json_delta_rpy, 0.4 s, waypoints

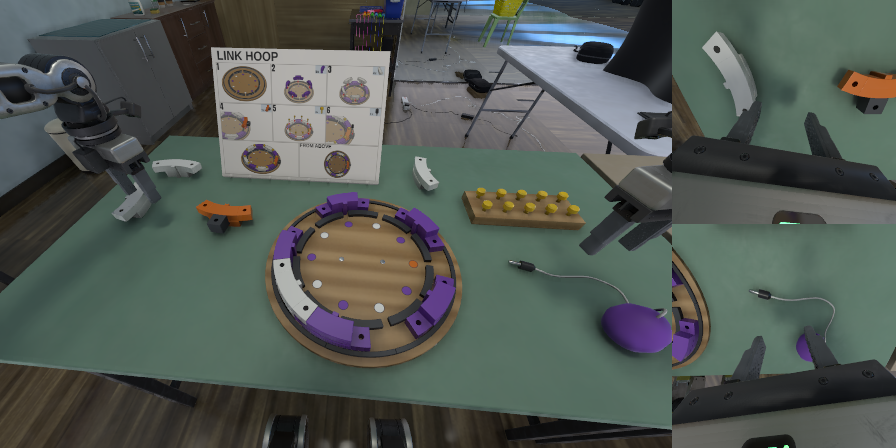R 360 -390 132, 0 -1 -100, 15 -99 1, 54. L 508 414 84, 0 0 -100, -35 -94 0, 60. Base. Head 2 47. Camera 120 2 418, 68 2 -73, 3 -100 0

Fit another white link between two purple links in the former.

{"right": {"position": {"x": -0.1, "y": -0.3, "z": -0.1}}, "left": {"position": {"x": 37.7, "y": 65.9, "z": -10.3}, "rotation": {"roll": 0.5, "pitch": -0.7, "yaw": 25.6}}, "base": {"forward": -0.2, "left": 0.0, "turn_left": 0.0}, "head": {"pan": -0.1, "tilt": 0.0}}
